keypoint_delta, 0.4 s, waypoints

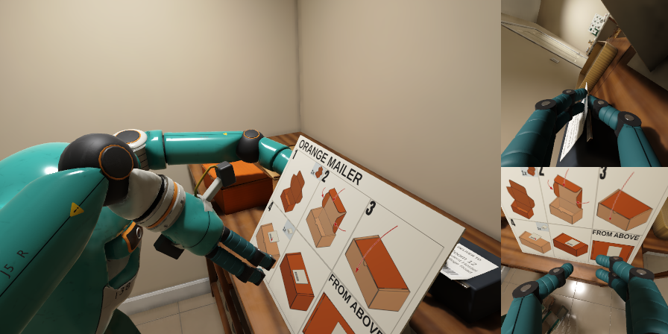R -23 285 382, 57 74 34, 51 0 -86, 32, tips 0 -25 145, 12 24 147, -12 24 147. L 286 395 479, 45 5 -89, -41 90 -16, 0, tips 0 9 145, 12 -4 147, -12 -6 146. Base. Camera 1333, -3 37 93, 100 8 0

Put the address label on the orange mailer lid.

R500500500497500504502500496t500500500i500500500m500500500 L513400514497501498500503500t500495498i500505498m500504499
